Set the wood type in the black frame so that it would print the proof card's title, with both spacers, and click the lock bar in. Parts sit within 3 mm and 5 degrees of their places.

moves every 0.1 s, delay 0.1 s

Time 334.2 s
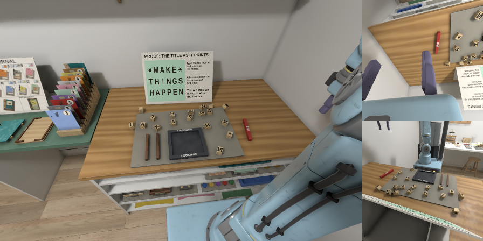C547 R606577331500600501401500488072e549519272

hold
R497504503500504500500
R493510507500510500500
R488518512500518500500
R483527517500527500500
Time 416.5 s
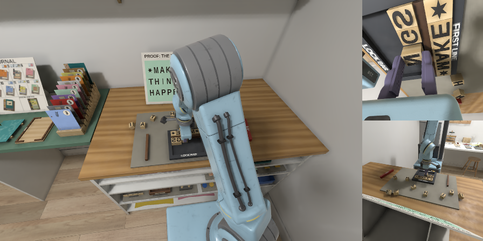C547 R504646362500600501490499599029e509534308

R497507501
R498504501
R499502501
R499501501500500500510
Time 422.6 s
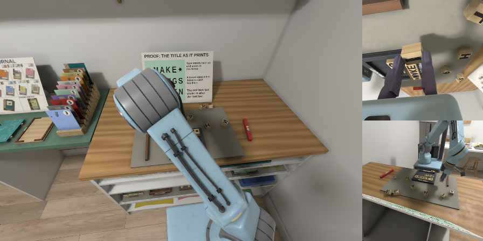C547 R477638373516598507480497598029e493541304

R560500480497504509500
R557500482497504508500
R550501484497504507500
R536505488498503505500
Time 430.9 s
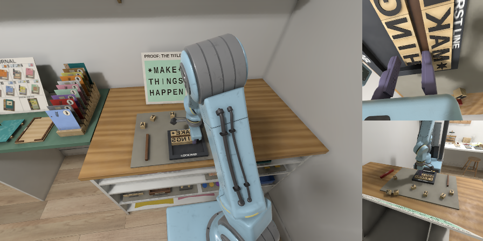C547 R515646364500600501489499599036e515533310

R478487516500505500500
R464493527500509500500
R453498534500511500500
R448501537500512500500
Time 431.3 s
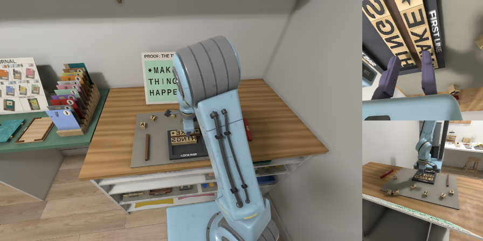C547 R503642374500600501499499600036e505538313

R449501537500513500500
R448501539500513500500
R449502538501513500500
R451502535501512500500
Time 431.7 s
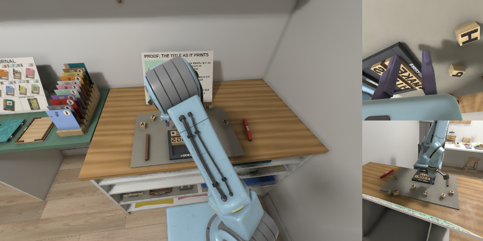C547 R480642390500600500519500598036e491553321

R458502531500510501500
R471505522500507501500
R485507512501504500500
R494504505
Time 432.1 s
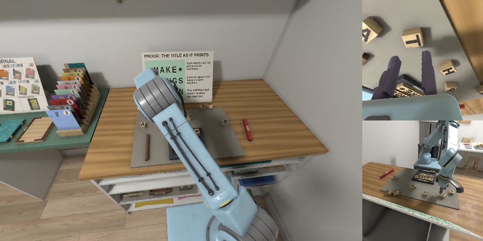C547 R464644401500600500532500595036e484565327

R499501502
hold
hold
R500506500
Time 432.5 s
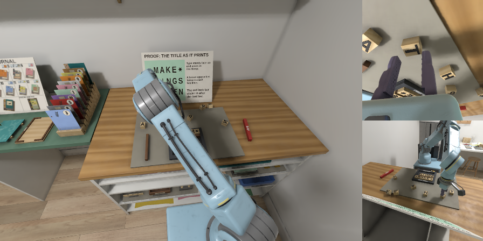C547 R463644402500600501532499595036e484565328

R499511500500499501500
R499513500
R500511500
R500506499
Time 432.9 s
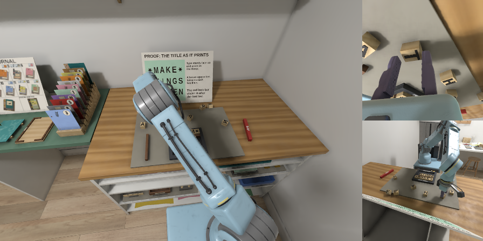C547 R463649402499600501531499595036e484567329

hold
R499499499
R499500500500500500464
R500500500
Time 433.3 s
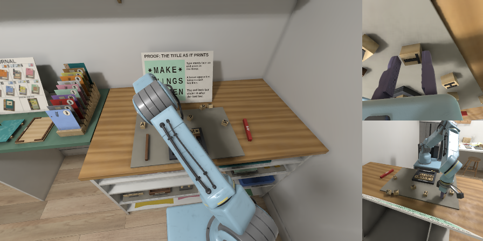C547 R462650402499600501531499595036e483567329

hold
hold
hold
hold
